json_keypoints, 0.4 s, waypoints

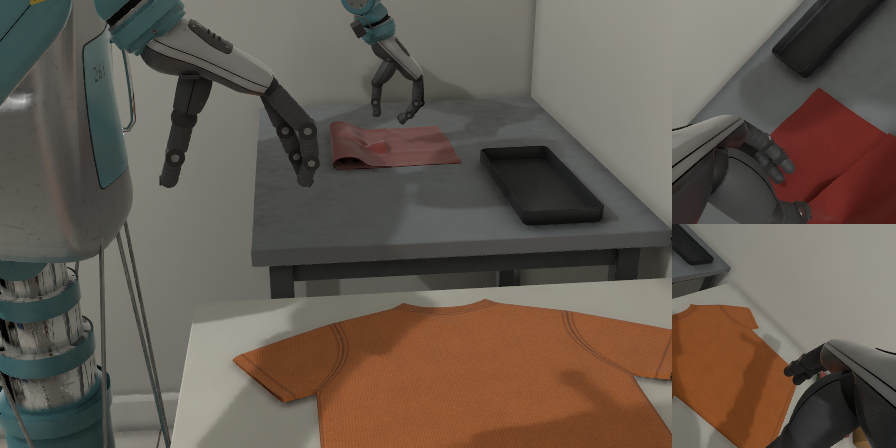R 332 -460 1073, 0 0 -100, 100 0 0, 96, tips 15 -12 123, 21 106 124, 4 106 125. L 573 372 886, -28 1 -96, -96 3 28, 32, tips 15 -23 124, 21 -71 125, 4 -70 125. Base. Camera 372 -1208 1330, 6 92 -38, 100 -7 -3
{"right": {"points": [331.5, -460.3, 1193.5, 273.5, -460.3, 1073.5, 389.5, -460.3, 1073.5], "thumb": [15.0, -12.0, 123.1], "index": [21.2, 105.6, 124.3], "middle": [4.0, 106.3, 125.3]}, "left": {"points": [606.7, 370.8, 1001.2, 548.1, 373.0, 893.3, 598.1, 371.6, 878.7], "thumb": [15.3, -23.3, 124.4], "index": [21.3, -70.5, 125.2], "middle": [3.9, -70.4, 125.3]}, "base": [0.0, 0.0, 0.000]}

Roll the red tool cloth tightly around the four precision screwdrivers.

{"right": {"points": [331.8, -460.2, 1193.3, 273.8, -460.2, 1073.3, 389.8, -460.2, 1073.3]}, "left": {"points": [675.2, 368.8, 1020.2, 648.2, 369.7, 900.3, 700.5, 368.1, 900.0], "thumb": [15.5, -23.0, 124.4], "index": [21.3, -70.7, 125.2], "middle": [4.0, -70.5, 125.2]}}
